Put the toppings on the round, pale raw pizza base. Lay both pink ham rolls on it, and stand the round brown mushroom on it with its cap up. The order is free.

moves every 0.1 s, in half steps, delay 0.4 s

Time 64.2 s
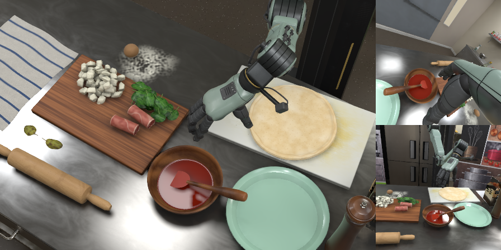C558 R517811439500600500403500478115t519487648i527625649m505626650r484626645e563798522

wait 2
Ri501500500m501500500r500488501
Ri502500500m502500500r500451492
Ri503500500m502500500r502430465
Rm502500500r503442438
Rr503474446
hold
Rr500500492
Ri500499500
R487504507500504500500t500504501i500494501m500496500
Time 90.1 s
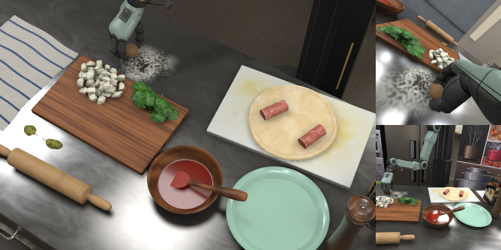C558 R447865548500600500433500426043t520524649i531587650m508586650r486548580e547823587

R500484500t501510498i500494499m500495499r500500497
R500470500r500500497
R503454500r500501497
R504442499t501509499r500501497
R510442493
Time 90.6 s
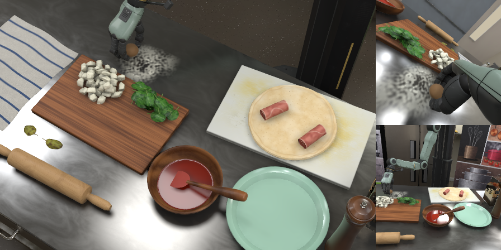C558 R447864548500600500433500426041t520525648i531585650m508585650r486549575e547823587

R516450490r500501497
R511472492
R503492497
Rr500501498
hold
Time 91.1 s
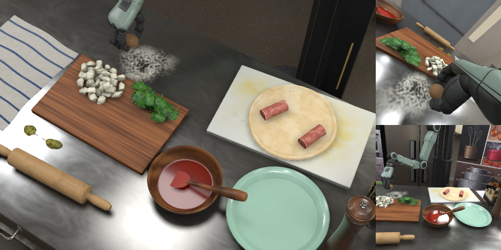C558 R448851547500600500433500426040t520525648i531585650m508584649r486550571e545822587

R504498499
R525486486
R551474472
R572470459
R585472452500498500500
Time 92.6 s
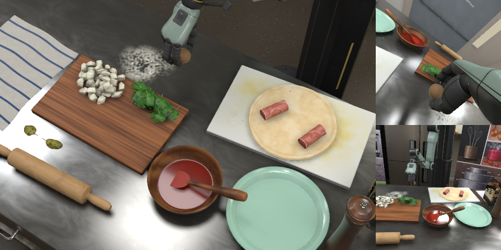C558 R492840522499600500436500423040t520525648i531585650m508584649r486551567e569828586

R595500445499496499500
R595500445499496499500
R593502446499496499500
R592500445499496499500
R592500445499496499500
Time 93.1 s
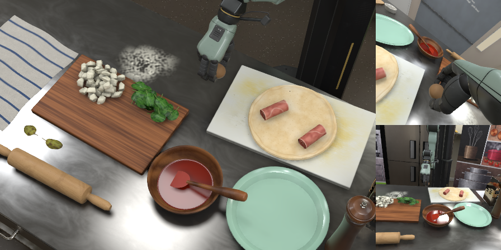C558 R518840507499600501438500422040t520525648i531585650m508584649r486551567e578829590

R593500446500496497500
R593500446500496497500
R595500445499494499500t502509499
R595502445
R589508448500496497500
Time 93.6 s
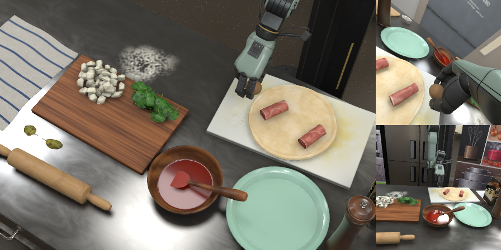C558 R542840493499600500440499420040t520525648i531585650m508584649r486551567e579829589

R566538462
R541568476499498499500
R518570490
R503556500
R497540503
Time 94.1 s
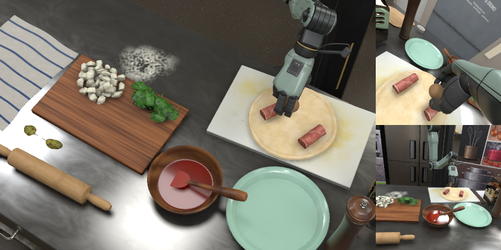C558 R570842477499600500443500418040t520525649i531585650m508584649r486551567e581828579

R499528501
R500516500
hold
hold
Rt501507499i499496500m500497500
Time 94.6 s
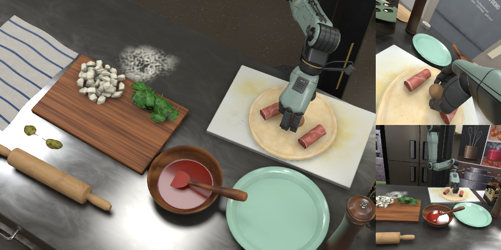C558 R573857475500600500444500417040t520525649i531585650m508584649r486551567e581828583

Rt500502500i500499500m500499500
Rt500499500i500500499m500501500
Ri500501500
Rt500499500i500501500m500501500
Ri500501500m500501500
Rt500497500i500503500m500503500
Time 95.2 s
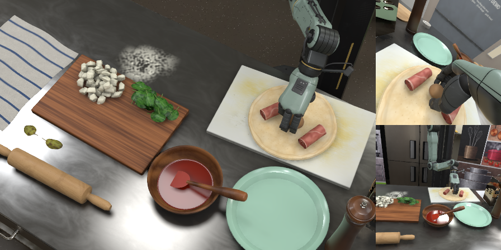C558 R573859475500600500444500417041t520525649i531585650m508584650r486551567e581829584

Rt500493500i500507500m500508500r500499503
Rt500491500i500509500m500510500r500497507
Ri500509500m500509500r500497508
Rt499496500r500499507
Rm500503500r500500505
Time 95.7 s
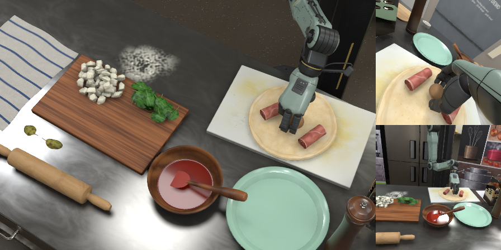C558 R573859475500600500444500417045t520522649i531587650m508587650r486551567e581829584

Rr500500504
Rr500500502
R500498500
R500482500
R500460500t500501500
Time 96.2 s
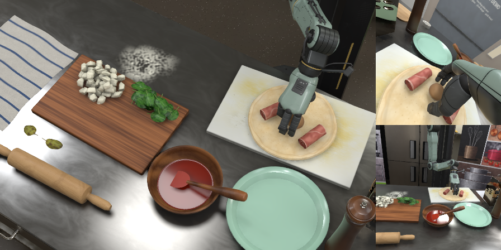C558 R573859475500600500444500417066t520513649i531598650m508598650r486548577e581829584

R500434500
R501416501
R506406508
R510404516
R513418518
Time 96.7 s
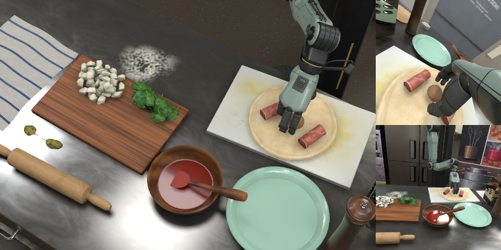C558 R573855475500600500444500417066t519513649i531599650m508599650r486548579e581828583

R511438517
R507466510
hold
hold
hold
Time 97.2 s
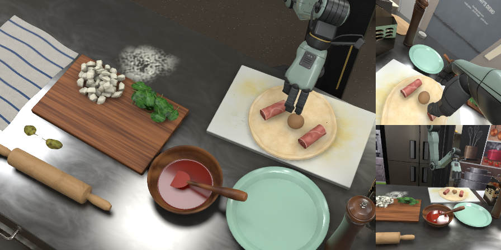C558 R575831478500600499444499417066t519514649i531599650m508599650r486548579e582827573

hold
hold
hold
hold
hold
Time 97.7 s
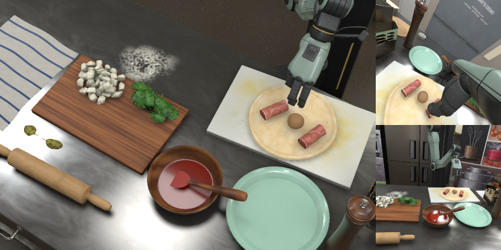C558 R576826479500600500444500417066t519514649i531599650m508599650r486548579e583826570

hold
hold
hold
hold
hold
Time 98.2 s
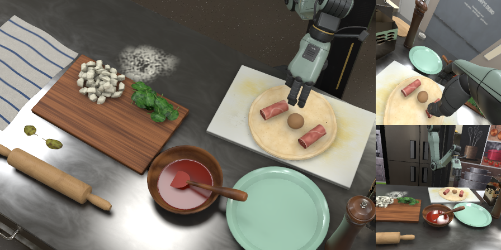C558 R576826479500600500444500417066t519514649i531599650m508599650r486548579e583826570

hold
hold
hold
hold
hold
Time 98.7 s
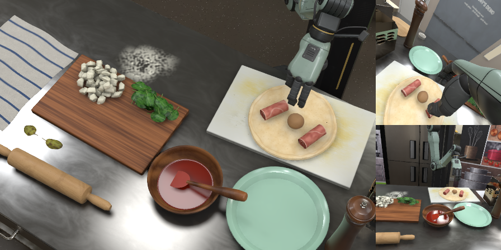C558 R576826479500600500444500417066t519514649i531599650m508599650r486548579e583826570

done
